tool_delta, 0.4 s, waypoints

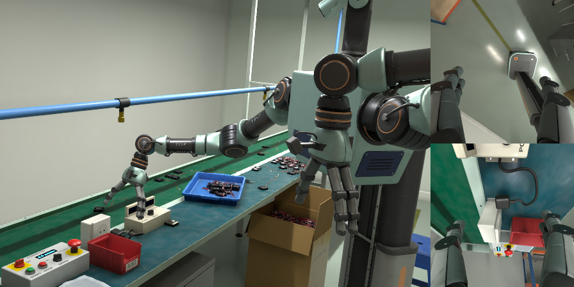R -284 565 1539, -26 92 -31, 90 11 -43, 126, tips 0 -75 146, 12 74 147, -12 74 147. L 205 260 763, 0 100 0, -34 0 94, 126, tips 0 75 145, 12 -74 147, -12 -74 147. Camera 689, 1 20 98, 100 -7 0

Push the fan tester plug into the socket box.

R504500528500500500477t500516499i500484499m500484499 L500500500500500500500
